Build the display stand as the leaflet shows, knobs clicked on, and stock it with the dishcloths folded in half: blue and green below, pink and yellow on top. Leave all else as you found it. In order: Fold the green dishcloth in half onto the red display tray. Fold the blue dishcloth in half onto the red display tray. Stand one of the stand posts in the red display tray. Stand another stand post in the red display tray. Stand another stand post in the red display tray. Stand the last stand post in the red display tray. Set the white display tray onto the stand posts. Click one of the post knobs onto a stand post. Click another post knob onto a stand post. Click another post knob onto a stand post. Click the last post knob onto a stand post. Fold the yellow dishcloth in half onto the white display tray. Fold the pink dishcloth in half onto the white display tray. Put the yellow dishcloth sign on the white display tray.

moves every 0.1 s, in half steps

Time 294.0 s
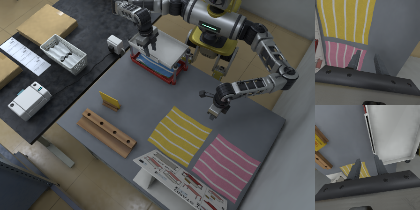C563 R493747447514598490562499579039e452724508 L568765370500600500561500579040e636718393

R523526425503500507500 L485514478
R525532425504500505500 L482514477
R525534425502500506500 L482518477
R525534425502500504500 L482518477
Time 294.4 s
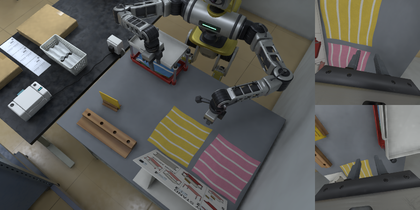C563 R499753430509599494562500579039e456724490 L564768365500600500561500579040e631719392

R525534425502500504500 L485516478
R525536425502498506500 L485516478
R525536425502498506500 L482518477
R525534425503500503500 L482518477
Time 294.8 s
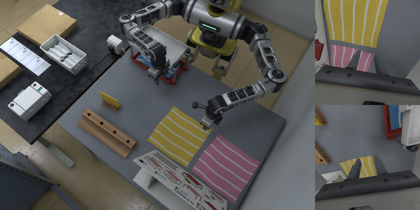C563 R505761413505600496562500579039e465725474 L560772360500600500561500579040e625721391

R525534425503500503500 L483516479
R525534425502500504500 L485516478
R524538427502500506500 L483520479
R518542430502500506500 L483524479
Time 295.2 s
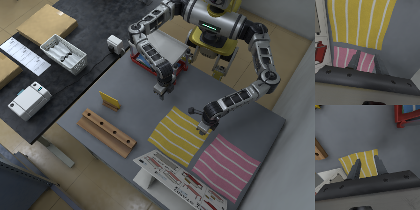C563 R510769397502600500562499579039e478727460 L556776355500600500561500579040e619723391

R514548436 L485530478
R509556442501500502500 L485538480
R501564450 L483546481
R494570455 L486552482e471520503
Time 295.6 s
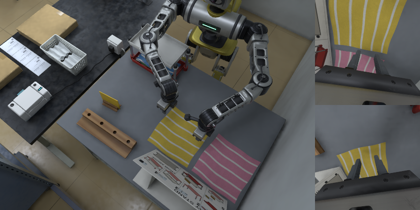C563 R513781384499600502562499578039e492731452 L553785350500600500561500579040e612728391

R493568462 L488552486
R492562471 L490546487
R493544479 L494532490
R495526487 L495518493
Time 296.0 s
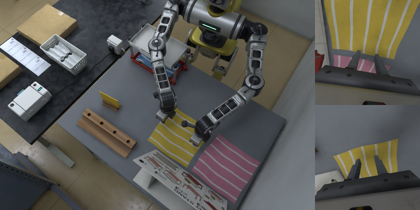C563 R512793378500600501562499578039e501736448 L551794348500600500561499579040e607732392

R498512494 L497508499
hold
hold
hold
